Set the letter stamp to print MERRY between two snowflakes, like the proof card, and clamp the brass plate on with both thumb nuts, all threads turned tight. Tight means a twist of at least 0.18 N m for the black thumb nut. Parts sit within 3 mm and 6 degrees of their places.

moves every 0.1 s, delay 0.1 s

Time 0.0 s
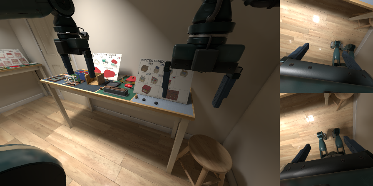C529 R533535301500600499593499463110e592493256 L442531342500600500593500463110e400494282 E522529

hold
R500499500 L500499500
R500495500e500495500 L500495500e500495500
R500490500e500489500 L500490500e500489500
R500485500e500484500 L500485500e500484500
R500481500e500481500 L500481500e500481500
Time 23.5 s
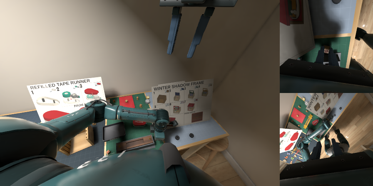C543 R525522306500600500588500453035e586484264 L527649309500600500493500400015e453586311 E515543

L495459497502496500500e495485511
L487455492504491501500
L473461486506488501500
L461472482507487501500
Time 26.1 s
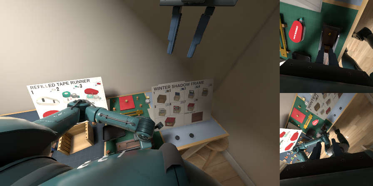C543 R525522306500600500588500453035e586484264 L504638299495599515521516404015e435585311 E515543

L501502499497500499500
L501503501493500498500
L501503501490500498500
L501502502490500498500
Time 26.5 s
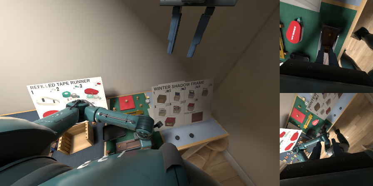C543 R525522306500600500588500453035e586484264 L504638299496600509522509403015e434585311 E515543

L502502502493500498500
L501503501496500499500
L500503500
L499502500
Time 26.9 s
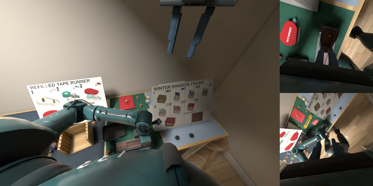C543 R525522306500600500588500453035e586484264 L505639300498600500522500402015e432585310 E515543

hold
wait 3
L499501501500500500511
hold
hold
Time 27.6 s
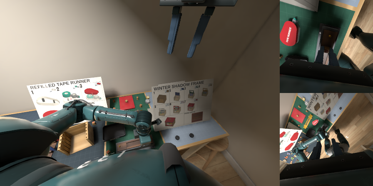C543 R525522306500600500588500453035e586484264 L505640300499600500522500402021e431585310 E515543

hold
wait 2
L499486502500498501500
L496473508500495502504
L486474524501489503500e489483509
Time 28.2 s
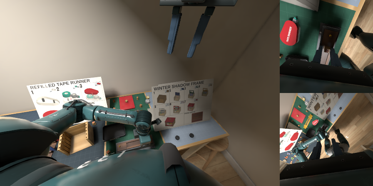C543 R525522306500600500588500453035e586484264 L504638300498600499523500403026e431584311 E515543

L474482541501483504500
L468490550501480504500
L467495552501479505504
L467498552502477505500
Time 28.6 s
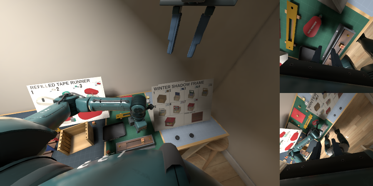C543 R525522306500600500588500453035e586484264 L495629315493600500543503410030e424577313 E515543

L467500552503476505500
L467502552504474505500
L467502552505473505500
L467503552506470505500
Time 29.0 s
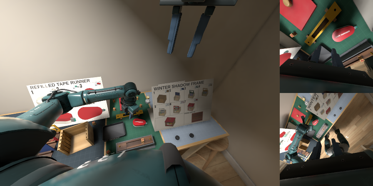C543 R525522306500600500588500453035e586484264 L482629337486599499571509431034e418573313 E515543

L467504551506469505500
L467504550507467505500
L466505550508465505500e509494506
L465506550510463505500e512494507
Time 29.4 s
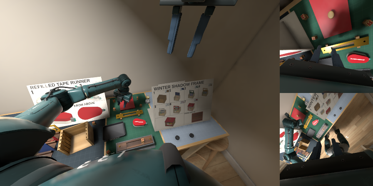C543 R525522306500600500588500453035e586484264 L467630359479598499593520470034e419571314 E515543

L464508548510464505500
L466510543509471504500
L470512536507479502500
L480514524505488501500
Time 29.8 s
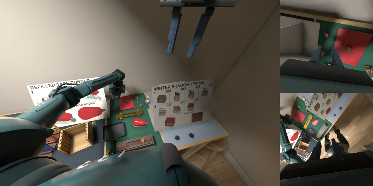C543 R525522306500600500588500453035e586484264 L452634379473596499594526522034e426570317 E515543

L489515514503494501500
L496510506
hold
hold
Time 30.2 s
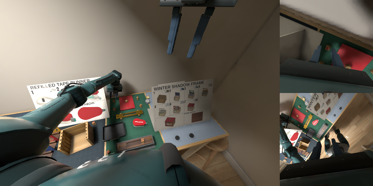C543 R525522306500600500588500453035e586484264 L446639386473596500590526535034e432570319 E515543

hold
hold
L501504500500499500500
L502509499500498500500
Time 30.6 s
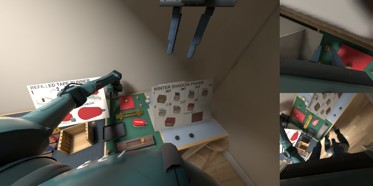C543 R525522306500600500588500453035e586484264 L446639386472596501590526534034e431570319 E515543

L502513498500497500500
L501515498
L499515498500499500500
L497514499
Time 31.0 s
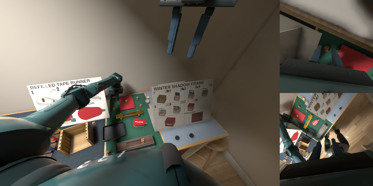C543 R525522306500600500588500453035e586484264 L447645385472596500589526537034e434572318 E515543

L497510500
L498507500
hold
hold
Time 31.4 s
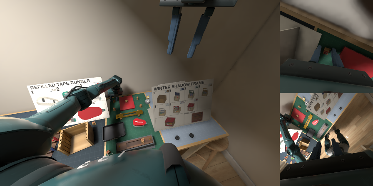C543 R525522306500600500588500453035e586484264 L446649385472596499589526538034e436574318 E515543

L500500500500500500474
hold
hold
hold
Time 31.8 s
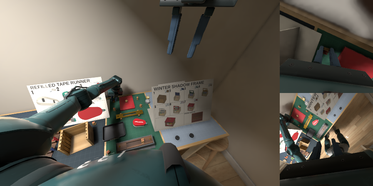C543 R525522306500600500588500453035e586484264 L446649385472596499589526538017e436574318 E515543

hold
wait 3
L500487501
L501473500499502500500
L505464497497513499500
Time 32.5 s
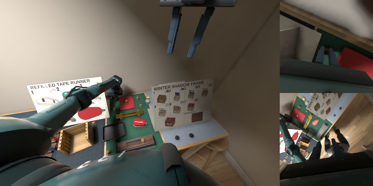C543 R525522306500600500588500453035e586484264 L446647385472596499589526537015e435573318 E515543

L511463493493526499500e478486500
L518466489491536499500e482485501
L522471485489541499500
L524476481489543499500
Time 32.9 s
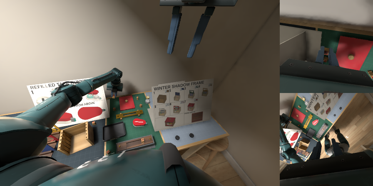C543 R525522306500600500588500453035e586484264 L450632383473596501596526504015e426568318 E515543

L525479479489543499500
L525481477490543499500
L524484475490543500500
L523487473490543500500e493492500
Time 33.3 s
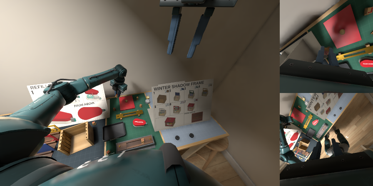C543 R525522306500600500588500453035e586484264 L461623374476597503579522443015e422565318 E515543

L523490471490543500500
L521492470491543500500
L520495469491543501500
L519497469491543501500
